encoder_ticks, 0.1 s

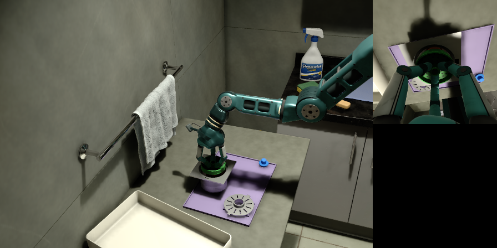R joints -11 31 61 29 -64 130, 575 148 107, -1 -1 -100, -57 -82 2, 15, tips 0 -15 152, 14 8 152, -15 9 152. Torso joints 813. Camera -1 1139 1051, 47 -69 -56, -85 -52 -7
1918,2396,2745,2377,1314,3529,15,0,-15,152,14,8,152,-15,9,152,813

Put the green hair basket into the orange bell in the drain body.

1916,2401,2717,2378,1332,3519,0,0,-1,144,-6,-1,140,7,-3,138,813
